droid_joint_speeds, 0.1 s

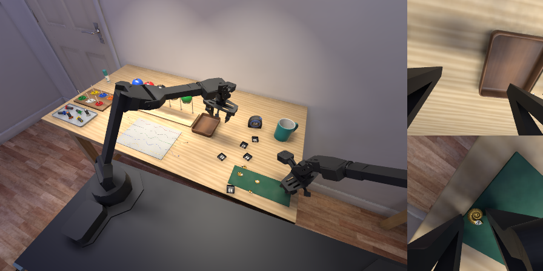R joints 49 20 112 0 44 1, 318 -171 16, 5 4 -100, -75 66 0, 23. L joints 35 29 73 -10 70 28, 506 194 134, 22 4 -98, 16 98 7, 66. Camera -133 29 707, 64 25 -73, 36 -93 0

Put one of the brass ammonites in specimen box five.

[0.03, 0.00, 0.00, 0.03, 0.00, 0.01, 0.72, 0.00, 0.00, 0.00, 0.00, 0.00, 0.00, 0.00]
